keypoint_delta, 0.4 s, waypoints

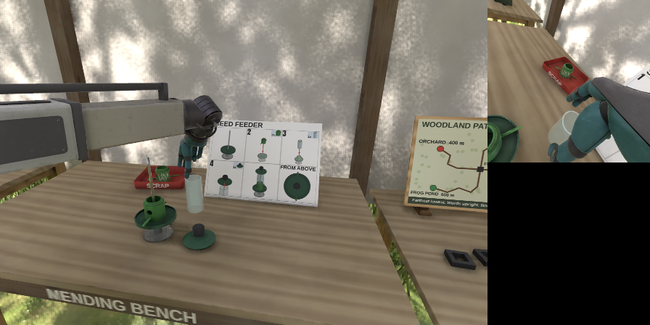R -190 337 813, -19 98 -8, -34 1 94, 77, tips 15 2 122, 24 93 122, 6 93 123, -9 32 79, -18 32 70. Base. Camera 507, 0 36 93, 100 1 0

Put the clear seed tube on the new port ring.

R494499531547507514541505522t500500500i500500500m500500500r500500499l500500501 B500501500
